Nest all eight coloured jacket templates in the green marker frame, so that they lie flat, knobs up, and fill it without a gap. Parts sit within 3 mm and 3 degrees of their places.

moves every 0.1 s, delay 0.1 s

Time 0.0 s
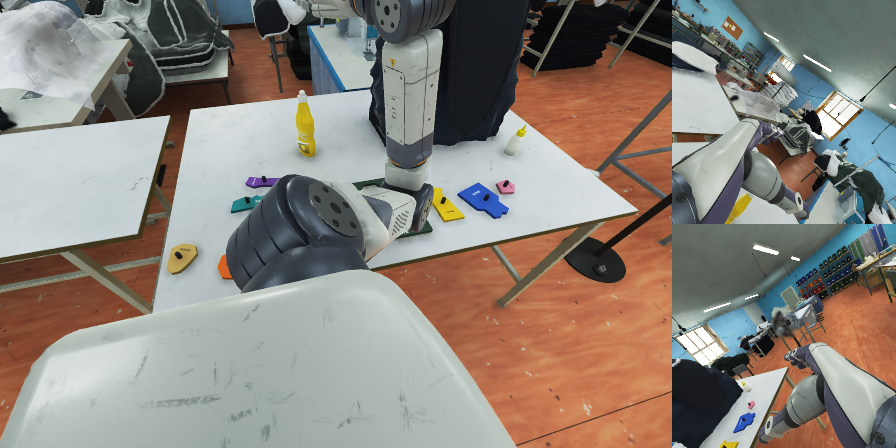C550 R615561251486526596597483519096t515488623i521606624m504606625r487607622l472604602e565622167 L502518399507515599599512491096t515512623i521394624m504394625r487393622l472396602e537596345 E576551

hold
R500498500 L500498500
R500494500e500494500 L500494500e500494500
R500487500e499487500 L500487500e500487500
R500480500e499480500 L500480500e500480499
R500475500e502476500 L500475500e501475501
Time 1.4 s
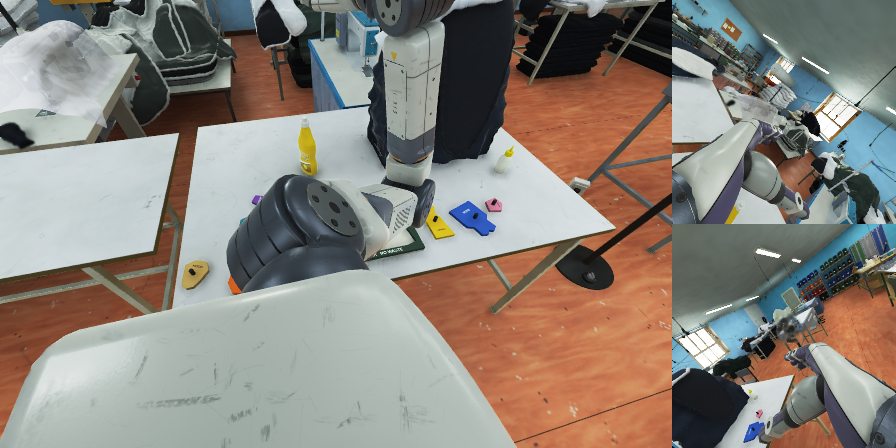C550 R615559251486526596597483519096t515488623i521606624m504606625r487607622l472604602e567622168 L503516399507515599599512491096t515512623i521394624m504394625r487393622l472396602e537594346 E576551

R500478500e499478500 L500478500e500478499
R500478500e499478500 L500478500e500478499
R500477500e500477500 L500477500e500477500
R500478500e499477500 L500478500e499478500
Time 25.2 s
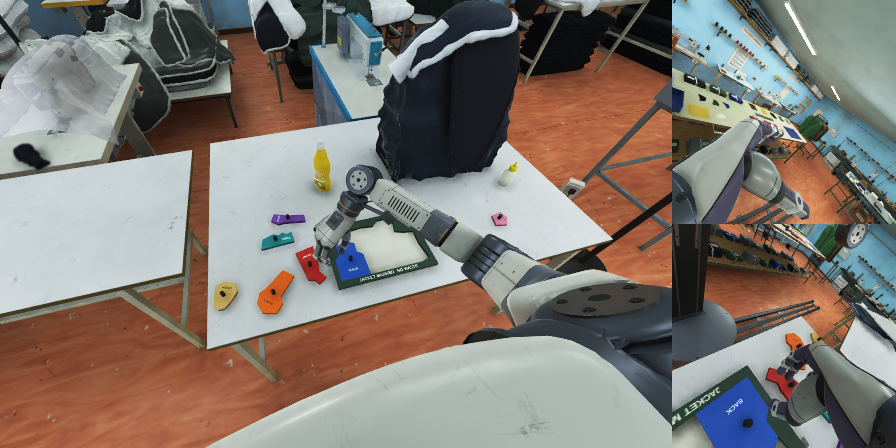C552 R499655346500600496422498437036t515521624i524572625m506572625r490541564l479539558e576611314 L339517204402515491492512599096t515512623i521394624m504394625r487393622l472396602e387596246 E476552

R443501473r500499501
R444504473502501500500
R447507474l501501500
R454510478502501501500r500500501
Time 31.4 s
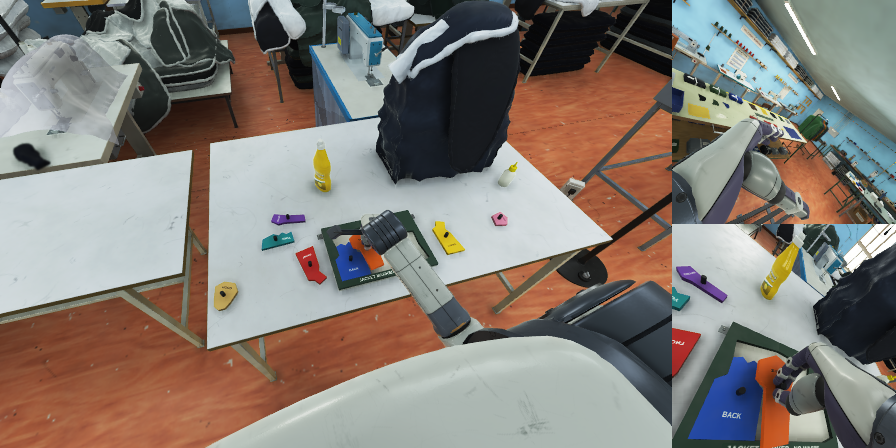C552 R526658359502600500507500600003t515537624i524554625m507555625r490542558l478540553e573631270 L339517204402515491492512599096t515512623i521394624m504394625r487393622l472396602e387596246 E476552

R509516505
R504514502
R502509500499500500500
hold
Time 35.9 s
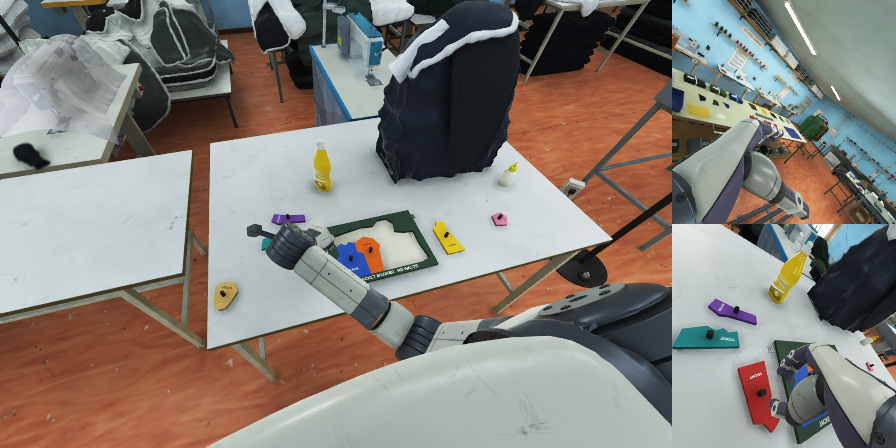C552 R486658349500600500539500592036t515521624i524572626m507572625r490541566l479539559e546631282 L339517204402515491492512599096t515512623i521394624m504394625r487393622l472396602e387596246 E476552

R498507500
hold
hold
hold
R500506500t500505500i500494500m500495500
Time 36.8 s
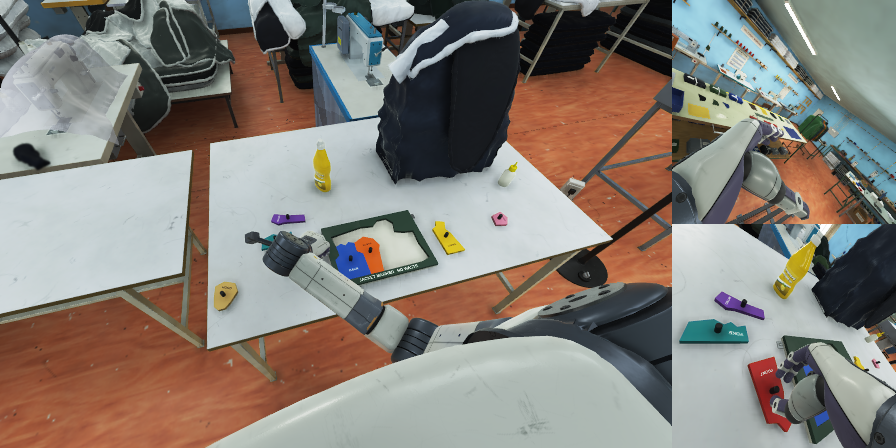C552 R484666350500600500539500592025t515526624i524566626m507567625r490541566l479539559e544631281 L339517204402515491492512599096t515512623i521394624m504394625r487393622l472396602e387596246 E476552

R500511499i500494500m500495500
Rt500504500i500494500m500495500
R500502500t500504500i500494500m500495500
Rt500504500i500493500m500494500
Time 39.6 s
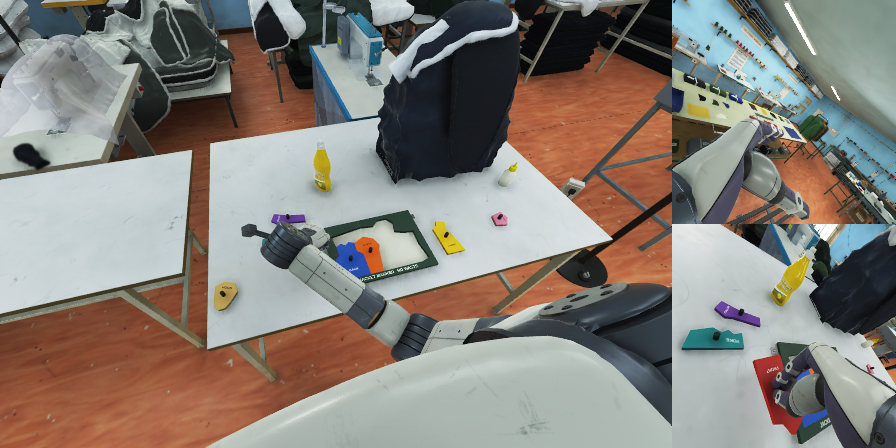C552 R485657350501600500535500594001t515536624i523549625m506554625r489543556l478542551e544630283 L339517203402515491492512599096t515512623i521394624m504394625r487393622l472396602e387596246 E476552

R521498504500472501500e553497512
R525497505500464500500i500498499e565491514
R527497505500459500500t500506498r500500501l501500501e570485514
R527497505500457501500t500505499e570478515
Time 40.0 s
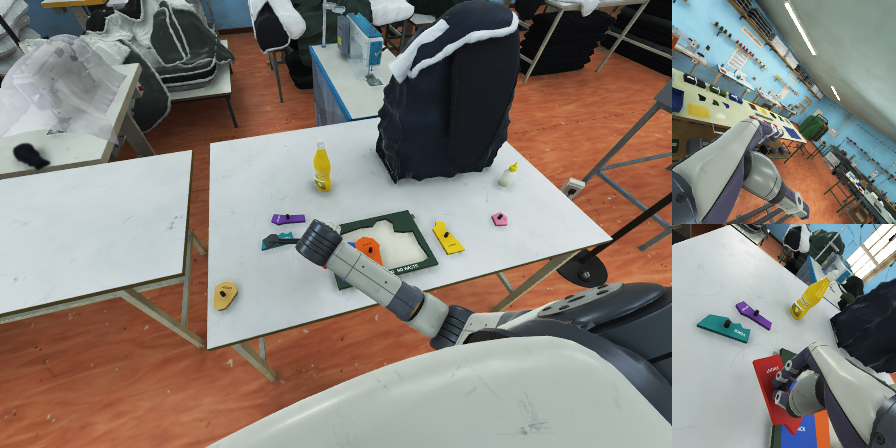C552 R493656351500600500494500600001t515535624i524549625m506554625r489543556l478542551e562629287 L339517203402515491492512599096t515512623i521394624m504394625r487393622l472396602e387596246 E476552

R527497505500457501500e569471517
R527497505500456501500r500500501
R526497505500456501500l500499501
R525498505500456502500
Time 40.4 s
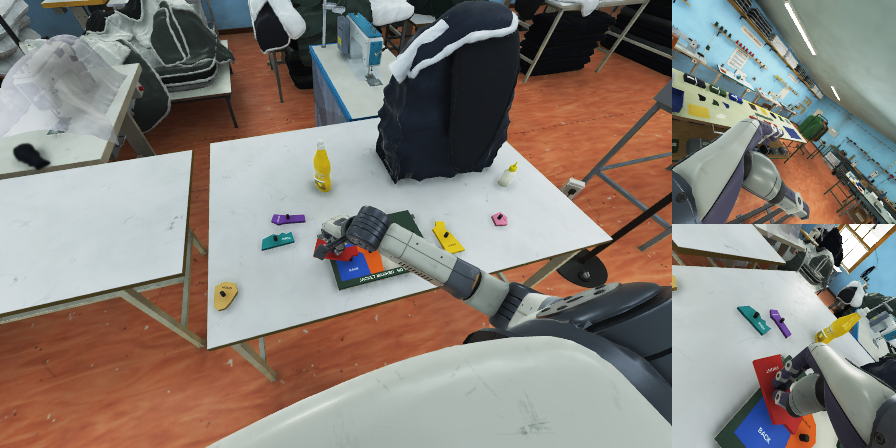C552 R503655353500600500439500579001t515535624i524549625m506554625r490542558l479542552e588619294 L339517203402515491492512599096t515512623i521394624m504394625r487393622l472396602e387596246 E476552

R527499506499457502500
R533499508499457501500
R537499509499459501500e521465517
R538500509499459501500e510479512
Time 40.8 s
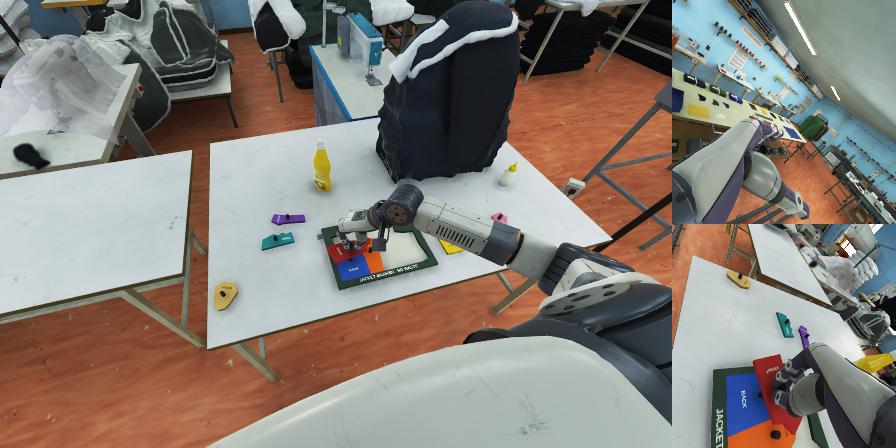C552 R515655355500600499405500532001t515535624i524549625m506554625r490542558l478541553e605601303 L339517203402515491492512599096t515512623i521394624m504394625r487393622l472396602e387596246 E476552

R535501508499458502500
R533503508499457501500
R530504507499456501500
R529505506499456501500
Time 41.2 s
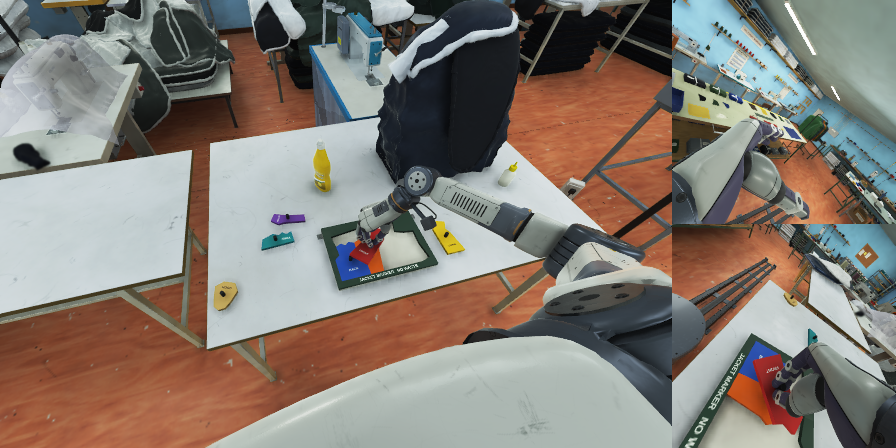C552 R529655358499600498403498476001t515535624i524549625m506554625r490542558l478541553e606595308 L339517203402515491492512599096t515512623i521394624m504394625r487393622l472396602e386596246 E476552

R528505506499457500500
R524506505499461500500e477496522
R518508504499467499500e480495519
R514511503500477499500
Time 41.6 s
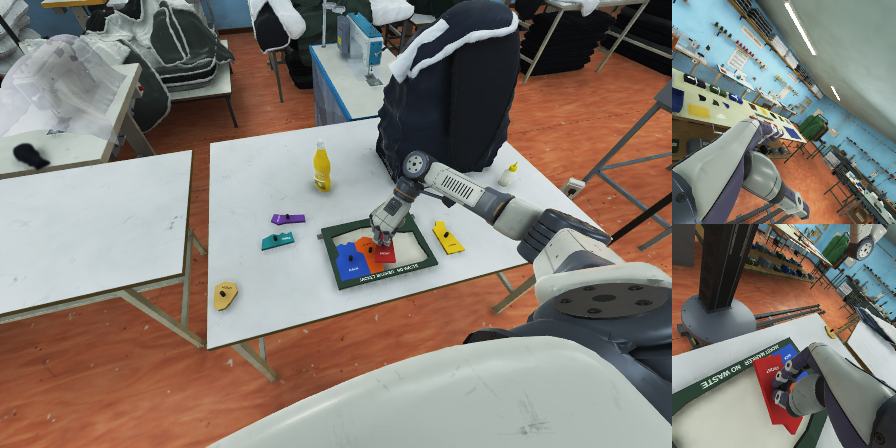C552 R539658360499600496430497429001t515535624i524549625m506554625r490542558l478541553e598594316 L339517204402515491492512599096t515512623i521394624m504394625r487393622l472396602e387596246 E476552

R510514502500487499500
R507514501500494499500r500500501
R504512500
R501507500
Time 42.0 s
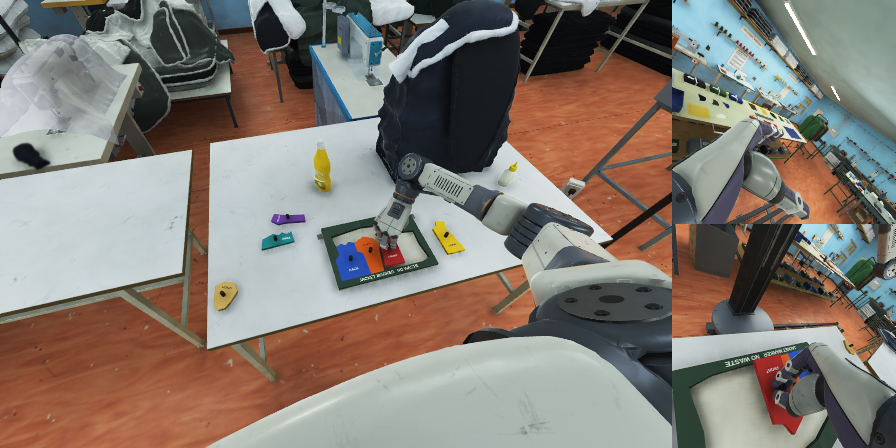C552 R543663361500600496443497418001t515535624i524549625m506554625r490542558l478541553e593594319 L339517204402515491492512599096t515512623i521394624m504394625r487393622l472396602e387596246 E476552

hold
hold
hold
R500500501501499500500
R500501502501497501500
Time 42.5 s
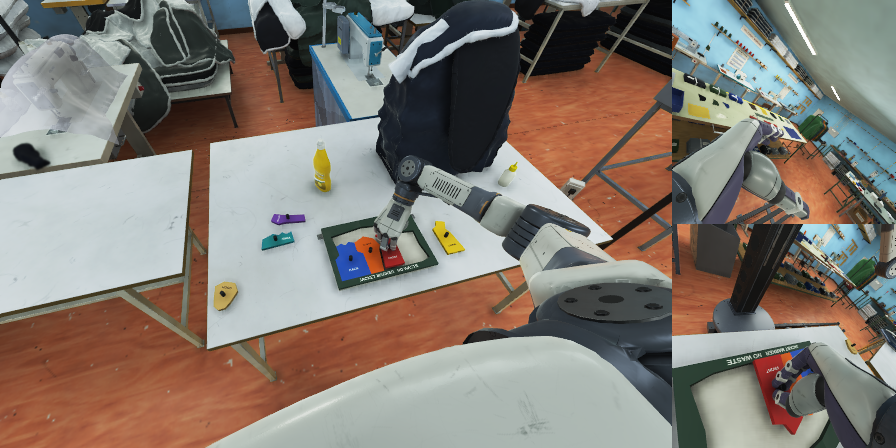C552 R543664361501600496444497417001t515535624i524549625m506554625r490542559l478541553e593595319 L339517203402515491492512599096t515512623i521394624m504394625r487393622l472396602e387596246 E476552

R500502502
R500503501
R500504500
R500505499
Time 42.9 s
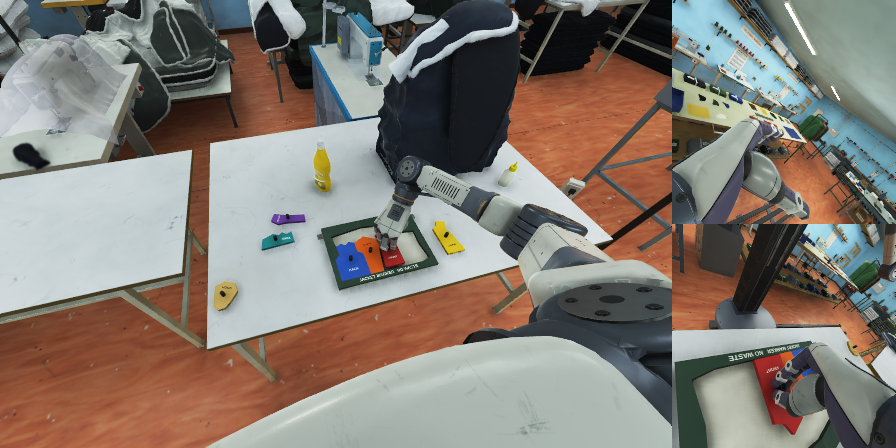C552 R543665362500600497446498416001t515535624i524549625m506554625r490542559l478541553e592595320 L339517203402515491492512599096t515512623i521394624m504394625r487393622l472396602e387596246 E476552

R500505499
R499504499
R498502499
R497501498
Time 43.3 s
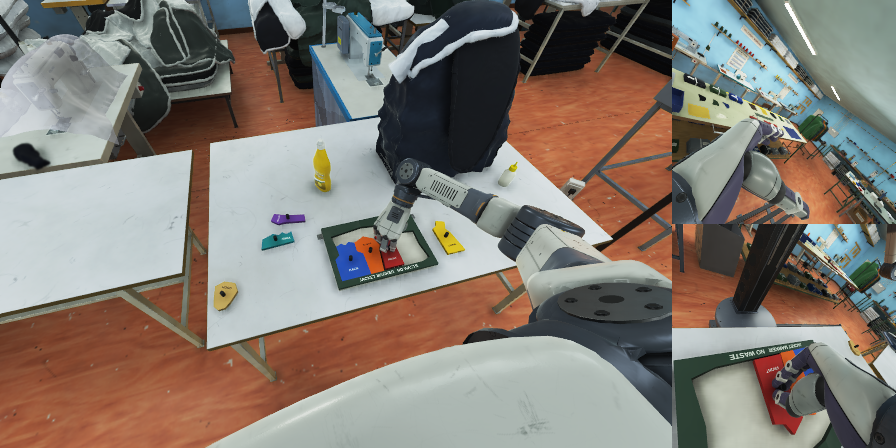C552 R543667362500600497446498416001t515535624i524549625m506554625r490542559l478541553e591596320 L339517203402515491492512599096t515512623i521394624m504394625r487393622l472396602e387596246 E476552

R497500498
R497501498
R498501498
R499502498
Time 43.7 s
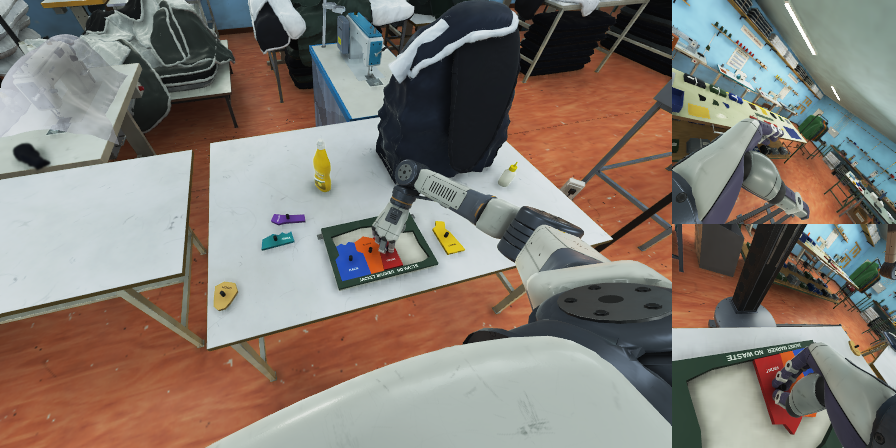C552 R542667361500600497446498416001t515535624i524549625m506554625r490542559l478541553e591596319 L339517204402515491492512599096t515512623i521394624m504394625r487393622l472396602e387596246 E476552

R501502499
Rt499506498m500497499
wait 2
Rt499504499i499498500m500498499
R500500500t500501500i500499500m500499500
Rt500499500i500501500m500501500
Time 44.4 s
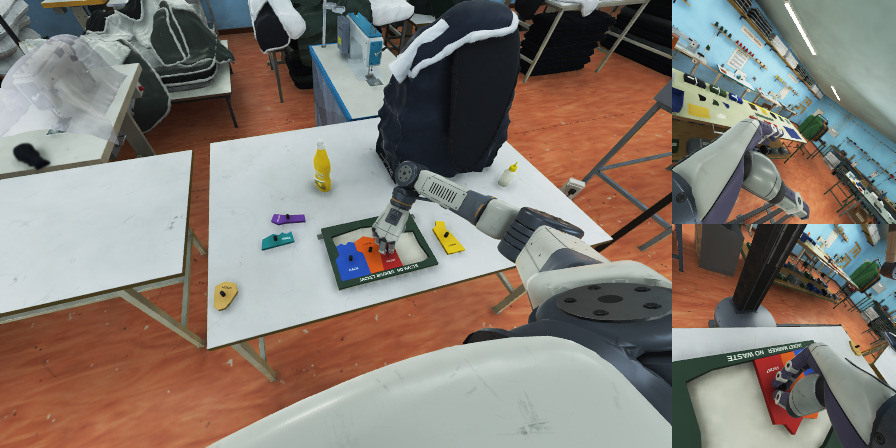C552 R542668361500600497446498416001t515535624i524549625m506554625r490542559l478541553e591597319 L339517203402515491492512599096t515512623i521394624m504394625r487393622l472396602e387596246 E476552

R500498500t500497500i500503500m500503500
R500494500t500495500i500505500m500505500
R499488500t500483500i501525499m500518499r500500502l500500502
R496478502500501500500t501486500i501527499m500516500r500500503l500500503
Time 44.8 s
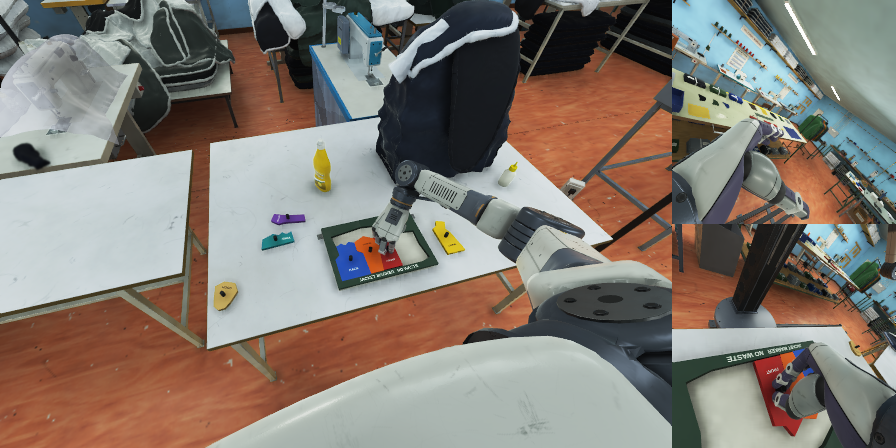C552 R542667360500600497446498416006t514532624i523548625m506557626r490542559l478541553e592596319 L339517204402515491492512599096t515512623i521394624m504394625r487393622l472396602e387596246 E476552

R489472505500504500500t500493500i500518499m500511500r500498505l500500503
R473473512501514500500t500501500l500500503
R457480519501525500500r500498503
R445487523500531500500i500499500r500500502
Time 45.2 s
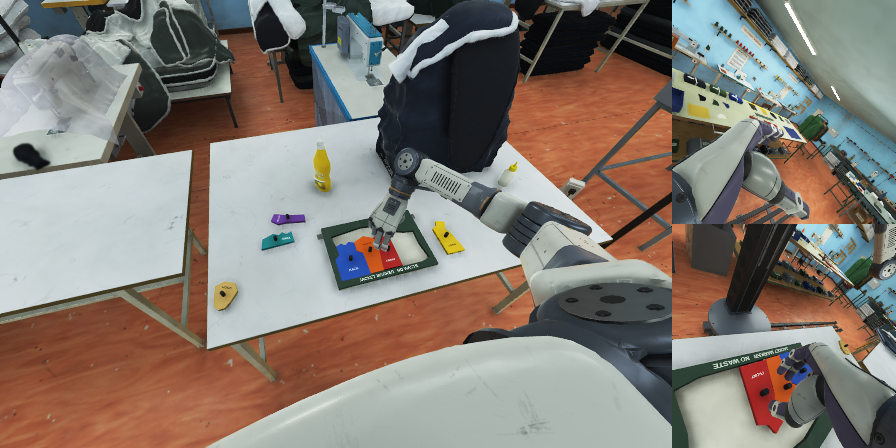C552 R537657363500600498440498420037t515520625i524573626m506572625r490541564l478540556e592594320 L339517204402515491492512599096t515512623i521394624m504394625r487393622l472396602e386596246 E476552

R441490525500532500500r500500502l501500501
R439493525501533500500e474505509
R439495525501533500500
R439498525501533500500l500499501
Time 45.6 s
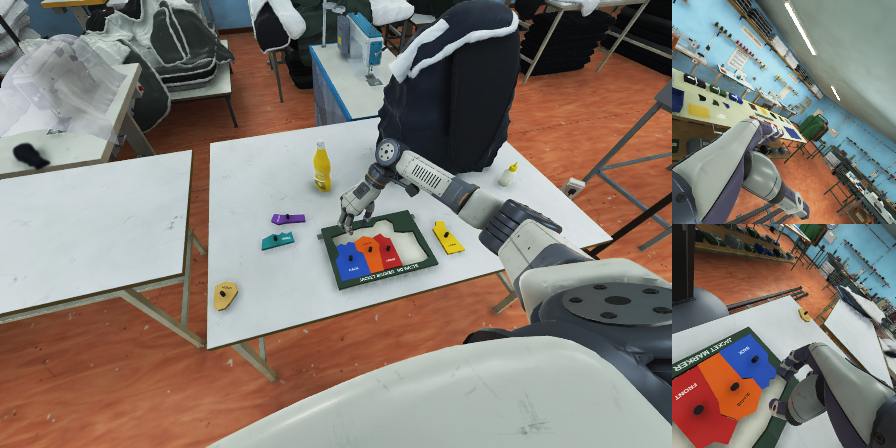C552 R515653372500600498412499453035t515522625i524572626m506572625r490540566l478540558e583597323 L339517204402515491492512599096t515512623i521394624m504394625r487393622l472396602e387596246 E476552

R439501525501533500500
R439504525501533500500
R439507525501533499500
R440508525501532499500
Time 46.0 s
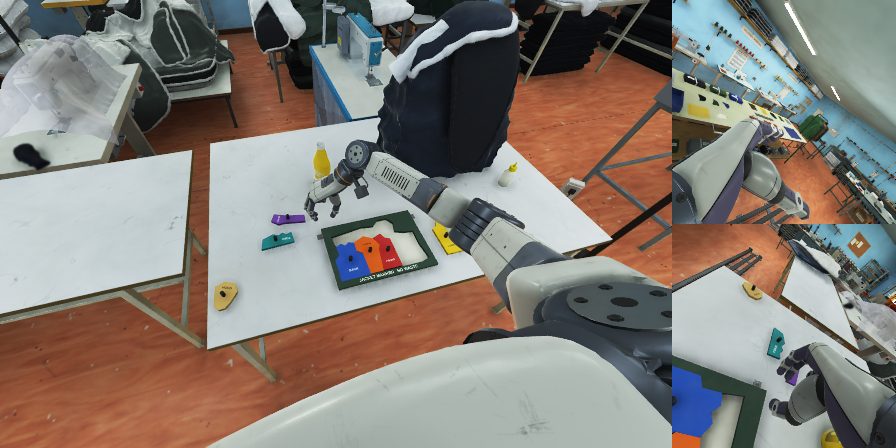C552 R491653381499600498400499496035t515522625i524572626m506572625r490540566l478539559e569599326 L339517204402515491492512599096t515512623i521394624m504394625r487393622l472396602e387596246 E476552

R443509524502530499500
R453511520502526500500
R464513515502521500500
R480514509501512500500
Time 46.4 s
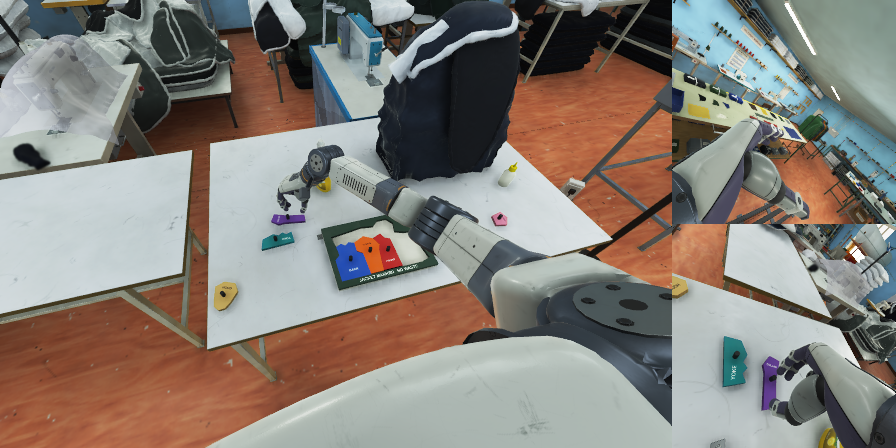C552 R469656391500600499407500536035t515522625i524572626m506572625r490540566l478539559e551599328 L339517203402515491492512599096t515512623i521394624m504394625r487393622l472396602e387596246 E476552

R490512504
R498509501
hold
hold
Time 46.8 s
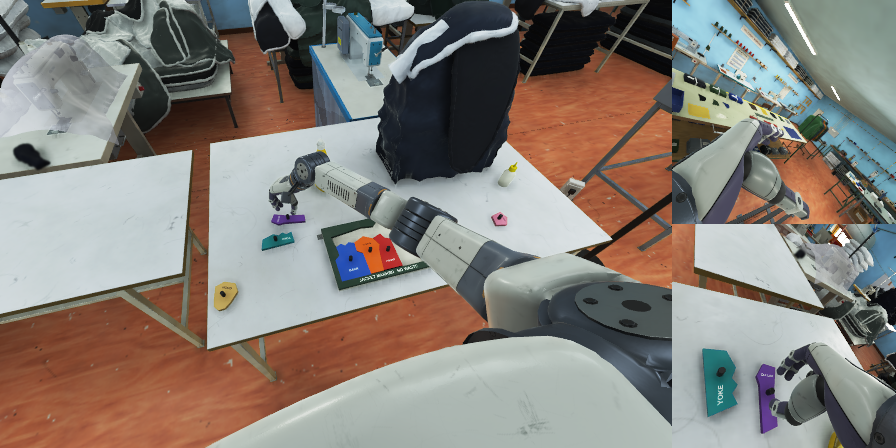C552 R463661393500600499411500545035t515522625i524572626m506572625r490540566l478539559e543600327 L339517203402515491492512599096t515512623i521394624m504394625r487393622l472396602e387596246 E476552

hold
R500506501t500506500i500494500m500495500
R499512501501501499500
R499518501t500506500i500494500m500495500
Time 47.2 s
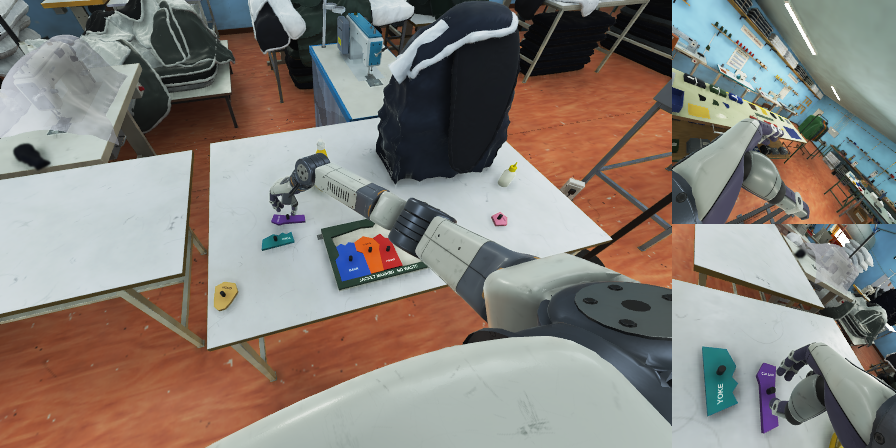C552 R463662393500600500411500545030t515524625i524569626m506570626r490540566l478539559e543600327 L339517204402515491492512599096t515512623i521394624m504394625r487393622l472396602e387596246 E476552

R499519500500500500500t500505500i500494500m500495500
R500517500t500505500i500494500m500495500
R499511500t500505500i500494500m500495500
R500505500t500505500i500494500m500495500
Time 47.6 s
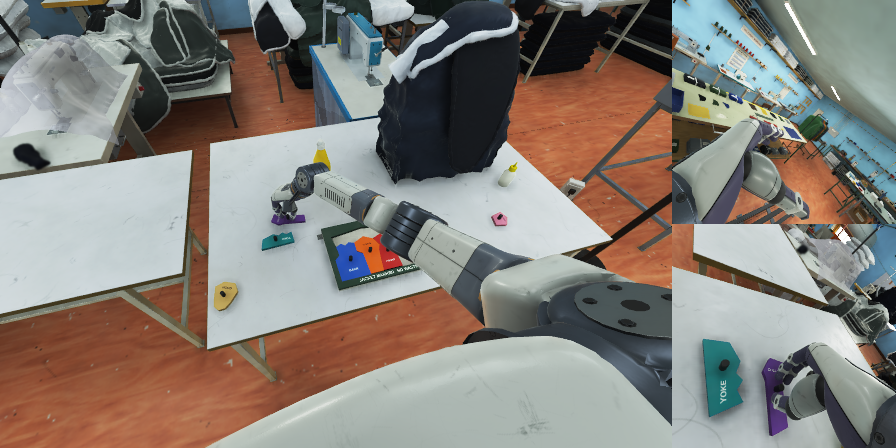C552 R463669393500600500411500546016t515531625i524562626m506563626r490540566l478539559e539601326 L339517204402515491492512599096t515512623i521394624m504394625r487393622l472396602e387596246 E476552

Rt500505500i500494500m500495500
Rt500505500i500493500m500494500
Rt500506500i499493500m500494500
Rt500506500m500494500
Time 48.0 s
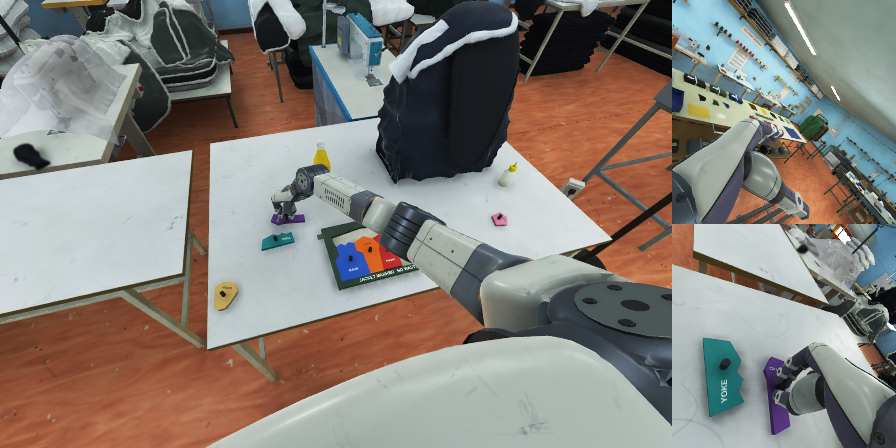C552 R463670393500600500411500546005t515536625i524555626m506557626r490540566l478539559e538601326 L339517203402515491492512599096t515512623i521394624m504394625r487393622l472396602e387596246 E476552

Rt500504499i499497499m500498499
Rt501509496i499495497m500496497r500500498l501500499
Rt501515494i498493497m500494496r500500497l501500497
Ri499496498
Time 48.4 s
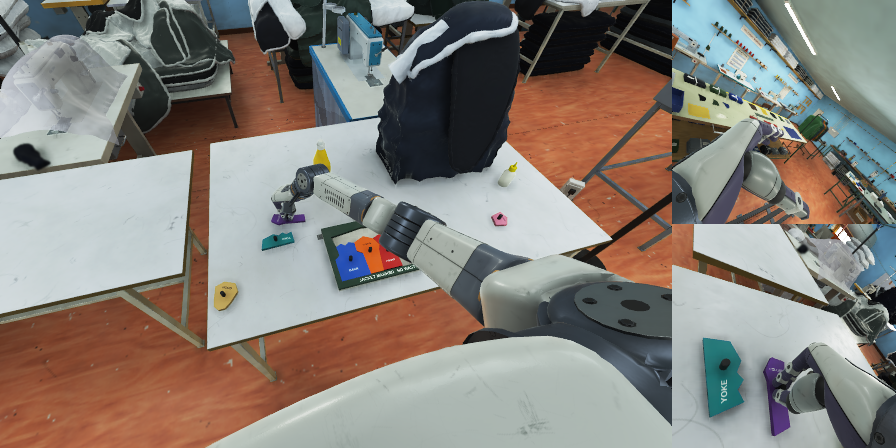C552 R463670393500600500411500546001t515536625i524550626m506555625r490540565l479539558e538601326 L339517204402515491492512599096t515512623i521394624m504394625r487393622l472396602e387596246 E476552

Rt502512496i500499499m500495498r500500497
Rr500500497l501501498
R500499500l501501498
R500497500r500500497l500501498
R500493500
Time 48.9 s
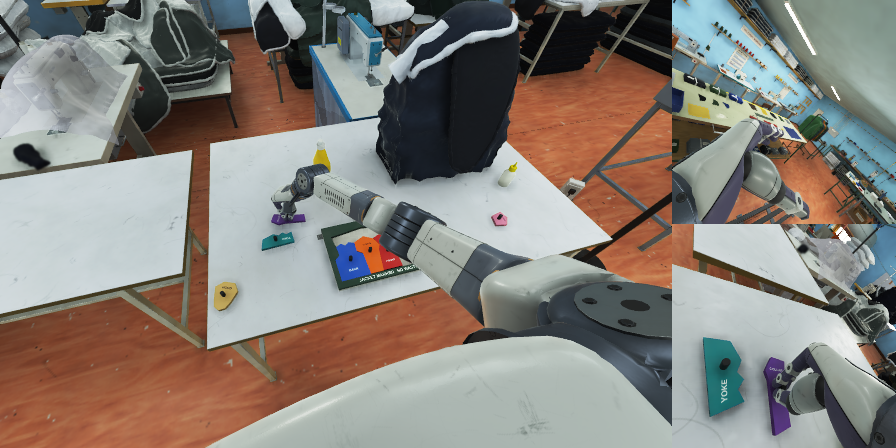C552 R463670393500600500411500546000t515537625i524549625m507555626r490540561l479540555e538601326 L339517204402515491492512599096t515512623i521394624m504394625r487393622l472396602e387596246 E476552

R500486500i499500499m499495497r500501497l500500498
R500479500
R499475501r500501498l500501498
R500476500
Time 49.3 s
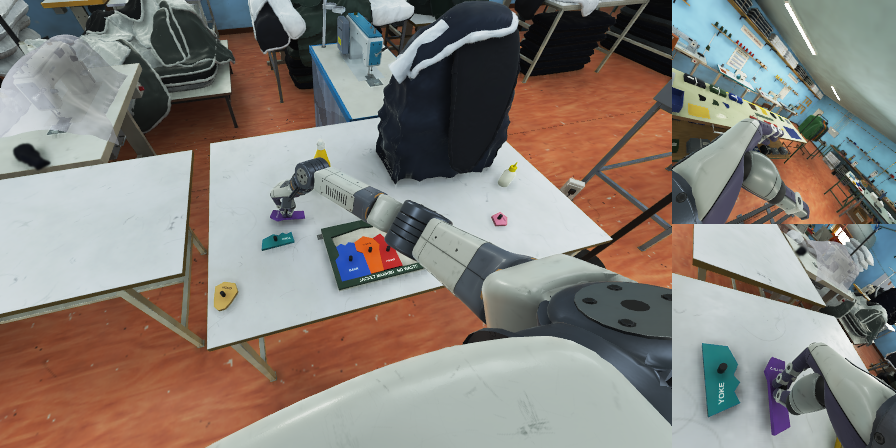C552 R463664393500600500411500546000t515537624i523550625m506555625r490541558l479541553e541600326 L339517204402515491492512599096t515512623i521394624m504394625r487393622l472396602e387596246 E476552

R500482500r500501498
R500489500
R500494500
Rr499502499l500500499
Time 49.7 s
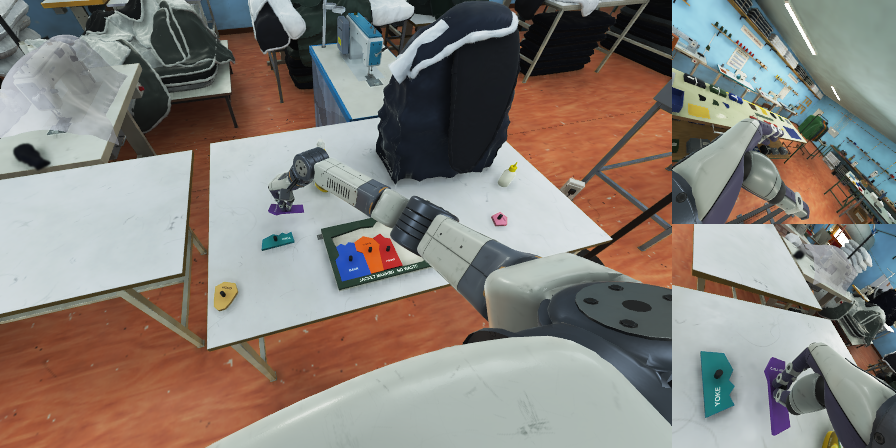C552 R463657393500600500411500546000t515537624i523550625m506555625r490542556l478542551e544599328 L339517203402515491492512599096t515512623i521394624m504394625r487393622l472396602e387596246 E476552

hold
hold
R505500499500502500500t501510497i500501499m500496498e509500502
R513499496500505500500t501508498i501501500m500497499r500500501l501500501
R527496492500510500500i501502500
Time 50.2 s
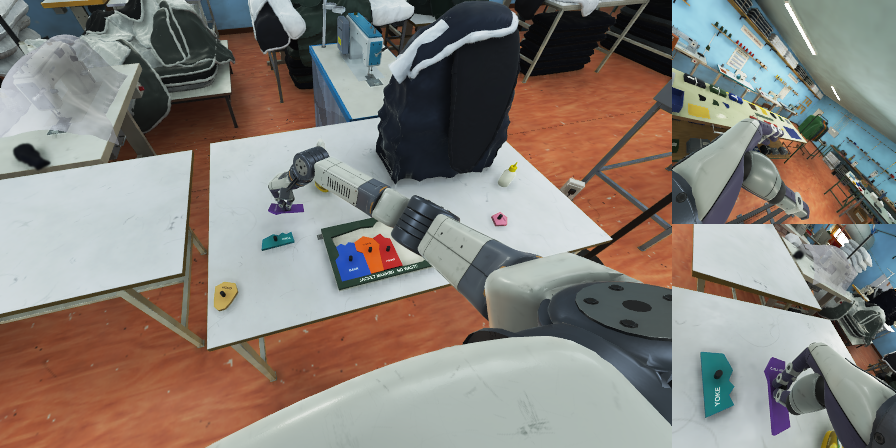C552 R464657393500600500411500546001t514537624i523550625m506555625r489543555l478542551e545599328 L339517203402515491492512599096t515512623i521394624m504394625r487393622l472396602e387596246 E476552

R539495488500515500500t501507498r500499502l501499502
R552493485500521500500
R561494482499525500500m500496498
R567494480499529499500t501508498i500501500r500500501
